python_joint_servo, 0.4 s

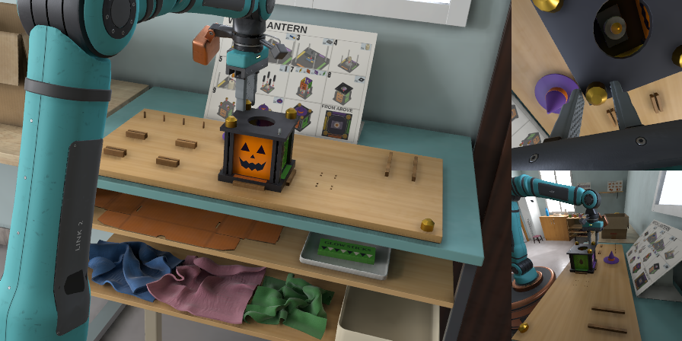R joints 3 11 91 -1 78 -86, 762 -44 160, 0 -1 -100, -99 13 0, 34. Camera -422 -457 607, 86 27 -44, 33 -94 7
arm.servo_j([0.060, 0.184, 1.596, -0.012, 1.359, -1.500])
arm.gripper.move(0.034)

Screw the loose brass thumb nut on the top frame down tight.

arm.servo_j([0.062, 0.185, 1.595, -0.007, 1.362, -2.556])
